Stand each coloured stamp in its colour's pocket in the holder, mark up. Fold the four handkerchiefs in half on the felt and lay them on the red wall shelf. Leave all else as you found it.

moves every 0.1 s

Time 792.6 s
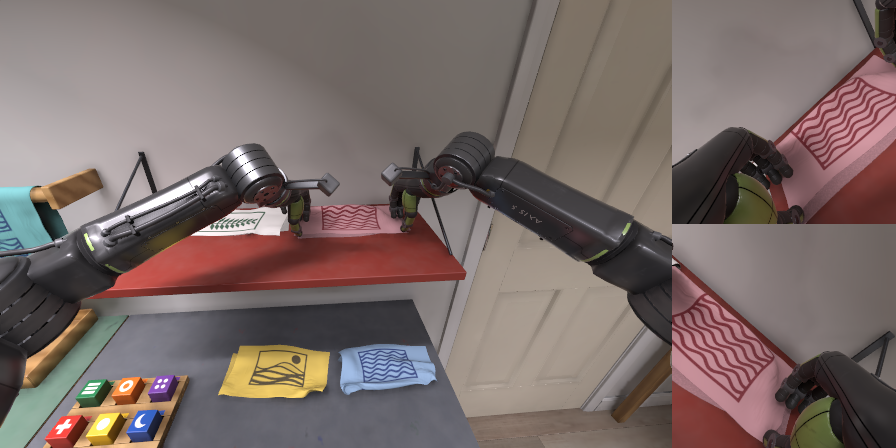C528 R537566382496597522480478595031t515523624i521569625m504569626r487570621l472572609e598552301 L480567377504596527487528405031t515476624i521431625m504430625r488430622l473428609e414552300 E496528

R499500503 L497501504
R499500503t499500500 L497502504
R498500503 L497501504t498501500
R498500503 L497501505
R499500503 L498501504t498500500
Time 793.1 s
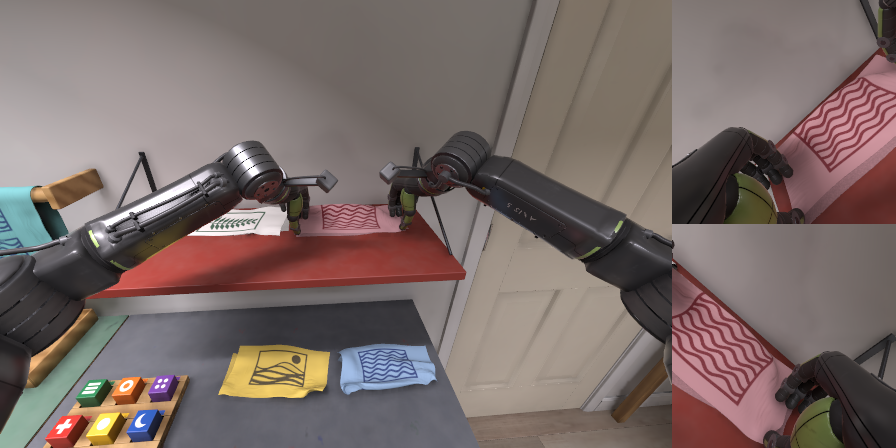C528 R536566384496597522480478595031t515523624i521569625m504569626r487570621l472572609e597552302 L479567380504596527487527405033t514478625i521431625m504430625r488430622l473428609e415552300 E496528

Lt499499500
Rt499501500
Lt500498500
Rt500501500
hold
R499498499 L500499499t501499500
R499497499 L500498499
R498494498 L500495498
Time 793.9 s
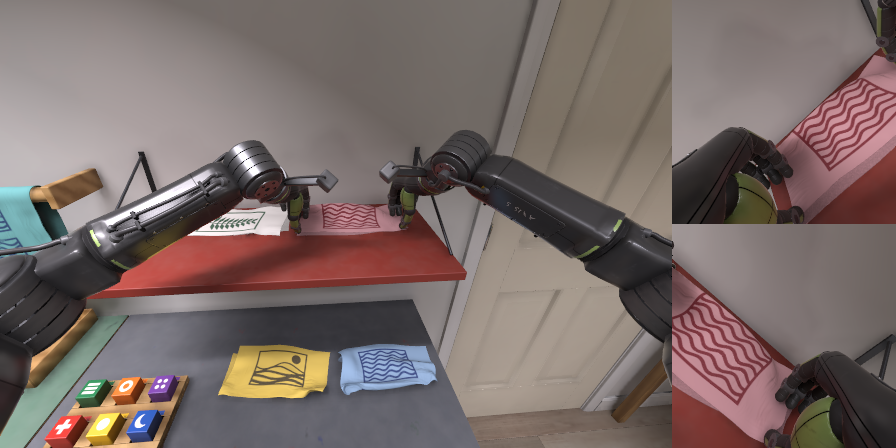C528 R537566384496597522480478595030t514524624i521569625m504569626r487570621l472572609e597551301 L479567380504596527487527405030t514476625i521431625m504430625r488430622l473428609e416552300 E496528

R498490497 L499491497500501500500
R498487496501499500500 L499487496
R497485494 L500485495499500501500
R497485491 L501486491
R496487487499499500500 L501487487499500500500
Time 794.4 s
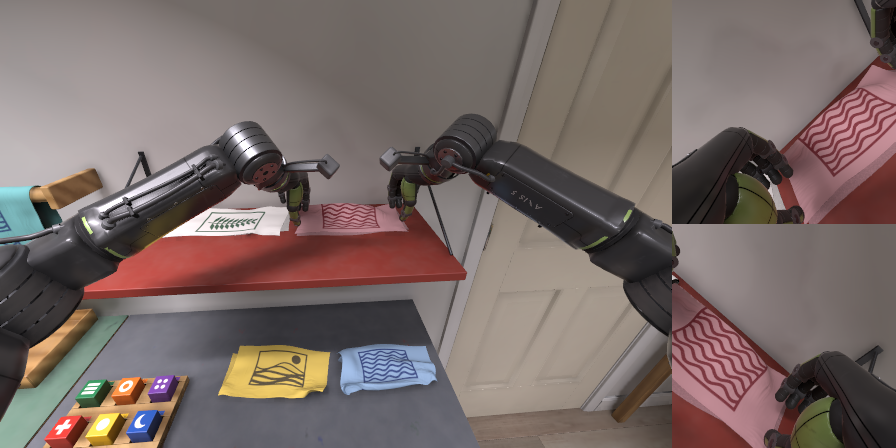C528 R535560381496597522479477595030t514524624i521569625m504569626r487570621l472572609e596549301 L480561377503597526486526404030t514476625i521431625m504430625r488430622l473428609e416549300 E496528

R496488482 L500488483498500500500
R495488477499498500500 L501490479497500500500
R495490477 L502492478
R496492480 L502493481498500501500
R497495485500499500500 L501495486
